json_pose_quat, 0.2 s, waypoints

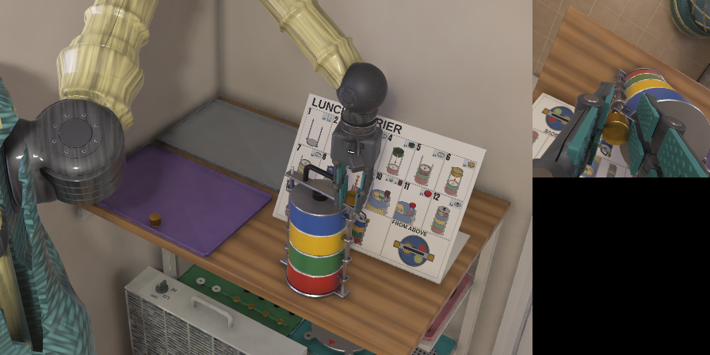R 176 -697 1132, 1 -1 -100, 56 83 -1, 25. Base. Camera -882 -269 1985, 79 -20 -59, -23 -97 2
{"arm": {"position": [0.176, -0.697, 1.132], "rotation": [0.005, 0.294, 0.956, -0.005], "gripper": 0.025}, "base": [0.000, 0.000, 0.000]}

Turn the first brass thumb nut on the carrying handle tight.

{"arm": {"position": [0.175, -0.697, 1.130], "rotation": [0.001, 0.243, 0.970, -0.003], "gripper": 0.036}}
